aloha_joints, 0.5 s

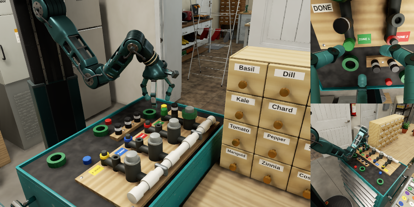R joints -19 35 99 33 -105 143, 514 209 102, 1 0 -100, -29 -96 0, 72, tips 0 -44 152, 38 22 152, -39 22 152. Torso joints 774. Base. Camera 1226 -330 504, -73 54 -42, 61 79 -4
[-0.330, 0.604, 1.734, 0.570, -1.830, 2.488, 0.49, 0.000, -0.044, 0.152, 0.038, 0.022, 0.152, -0.039, 0.022, 0.152, 0.774, 0.000, 0.000, 0.000]

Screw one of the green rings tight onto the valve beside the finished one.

[-0.453, 0.351, 1.926, 0.517, -1.750, 2.511, 0.49, 0.000, -0.044, 0.152, 0.039, 0.022, 0.152, -0.039, 0.022, 0.153, 0.774, 0.000, 0.000, 0.000]
